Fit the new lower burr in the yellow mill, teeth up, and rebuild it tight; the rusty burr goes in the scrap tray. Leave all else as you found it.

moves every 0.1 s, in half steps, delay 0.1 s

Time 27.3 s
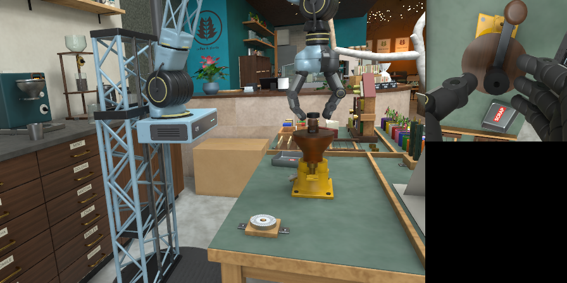C512 R567527466496600500401496513046t500464676i530533678m500533678r470533678e493391521

Rt500509500i500491500m500490500r500491500
R500500500500498500500t500511500i500490500m500495500r500490500
R500500500500496500500t500505500i500495500m500495500r500495500
R500500500500494500500t500501500i500496500m500500499r500496500
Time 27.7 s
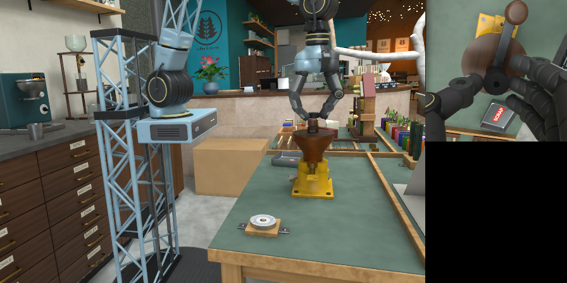C512 R567527466496600500401496511030t500473676i530523678m500526679r470523678e493391521

R500500500500490500500t500506498i500498499m500495498r500499499
R500500500500480500500t500513495i500495498m500491497r500495498
R500500500500454500500t500519493i500493497m500488497r500493497
R498500502500428500500t500517494
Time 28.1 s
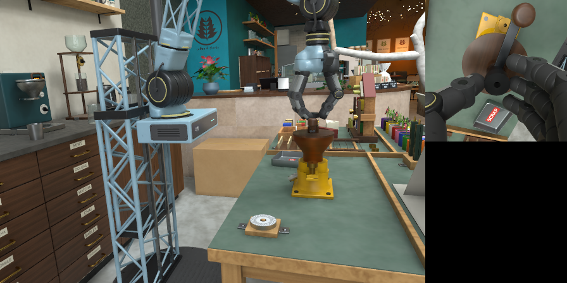C512 R567527466496600500400496493028t500475675i530518676m500526678r470519676e493391521

R498498502500416500500t500517494i500495499m500486497r500495499
R496498501500412500500m500485496
R496500501500412500500m500484496r500498500
R496498501500412500500i500498500m500483495r500498500
